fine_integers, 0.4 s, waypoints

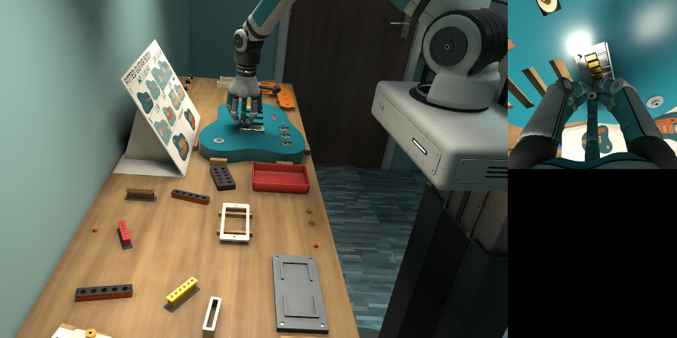R 405 -512 68, 0 0 -100, 97 24 0, 19, tips 0 -17 147, 17 -6 147, 10 14 147, -10 14 146, -17 -6 146. Base. Camera 527 747 600, -12 -87 -49, -99 9 7
40460,-51222,6833,-19417,-24676,-48,1908,0,-1748,14671,1662,-590,14657,1046,1448,14666,-1010,1401,14628,-1672,-590,14645,0,0,0

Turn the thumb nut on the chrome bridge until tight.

40452,-51242,6830,-7484,-30521,10,1894,0,-1786,14610,1652,-578,14658,994,1522,14708,-927,1360,14629,-1681,-605,14645,4,53,1
